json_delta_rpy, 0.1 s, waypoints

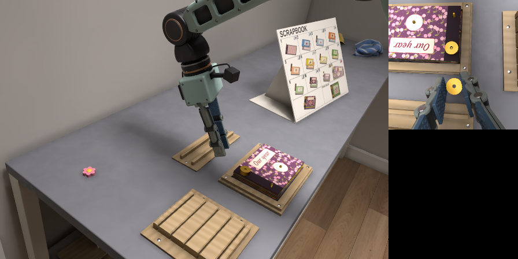R 515 16 85, -41 -12 -91, -29 96 1, 24. Camera 223 599 519, 45 -72 -53, -80 -59 11

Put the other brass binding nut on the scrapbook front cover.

{"arm": {"position": {"x": -33.9, "y": -0.2, "z": 0.2}, "rotation": {"roll": -0.3, "pitch": 0.4, "yaw": 21.5}, "grip": 0.00}}
